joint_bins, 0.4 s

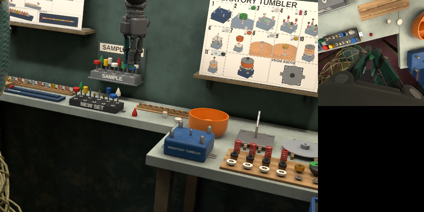R joints 142 22 31 123 126 44 -132, 597 -107 223, 0 0 -100, 21 -98 0, 12. Torso joints 718. Camera -31 -1448 520, 47 83 -30, 88 -47 8

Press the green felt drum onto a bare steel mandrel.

121 106 152 134 125 123 127 1 127
